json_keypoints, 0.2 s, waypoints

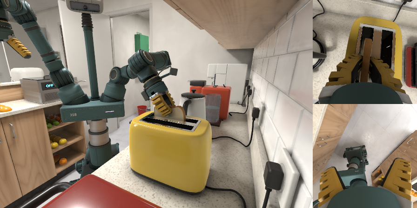R 460 -244 391, 0 0 -100, 0 -100 0, 87. L 706 299 216, 40 41 -82, 71 -71 0, 9. Camera 1177 112 377, -92 28 -26, 29 96 0
{"right": {"points": [459.9, -244.3, 510.8, 459.9, -190.8, 390.8, 459.9, -297.8, 390.8]}, "left": {"points": [657.7, 250.1, 314.0, 716.4, 288.6, 215.6, 696.1, 308.9, 215.6]}}

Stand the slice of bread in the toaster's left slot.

{"right": {"points": [460.0, -244.4, 510.7, 460.0, -190.9, 390.7, 460.1, -297.9, 390.7]}, "left": {"points": [657.6, 250.1, 314.2, 722.0, 282.9, 215.8, 690.4, 314.5, 215.8]}}
